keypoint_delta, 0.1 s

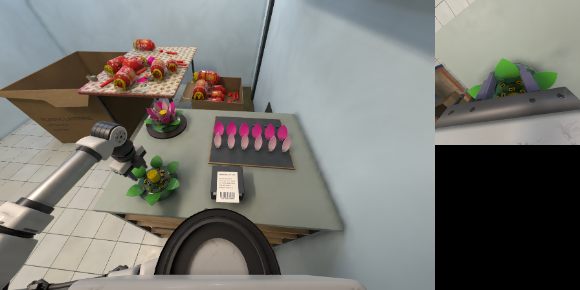R -315 517 292, -5 100 2, 34 -1 94, 50. Base. Head 0 50. Camera 568, 0 77 64, 100 0 0

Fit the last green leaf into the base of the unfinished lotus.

R499503500502499505498499494 B500500500
